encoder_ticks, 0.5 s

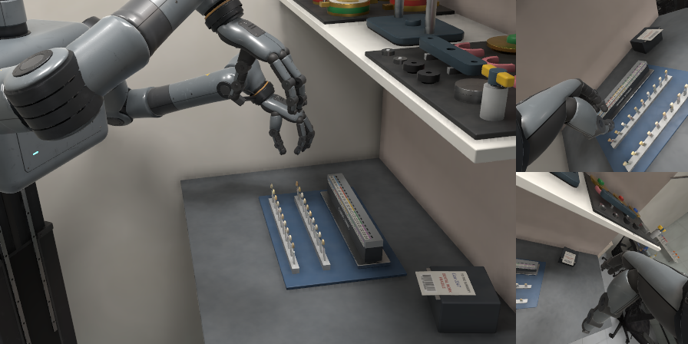R joints 97 32 -54 92 -116 102 -108, 496 96 470, 0 0 -100, 100 0 0, 96, tips 17 -13 122, 29 106 123, 6 107 125, -18 107 121. L joints -31 36 25 135 36 -70 17, 385 476 202, 5 1 -100, -97 -26 -5, 24, tips 23 -30 124, 25 -64 124, 6 -76 125, -15 -76 121. Torso joints 807. Base. Camera 890 -783 804, -38 81 -44, 91 41 -4
3147,2417,1435,3094,733,3209,823,96,17,-13,122,29,106,123,6,107,125,-18,107,121,1692,2454,2329,3581,2454,1247,2245,24,23,-30,124,25,-64,124,6,-76,125,-15,-76,121,807,0,0,2048

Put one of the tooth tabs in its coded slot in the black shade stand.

3147,2418,1434,3094,733,3209,823,96,17,-13,122,29,106,124,6,107,125,-18,107,121,1596,2253,2265,3529,2206,1411,2316,24,23,-29,124,25,-64,124,6,-76,124,-15,-76,121,807,0,0,2048
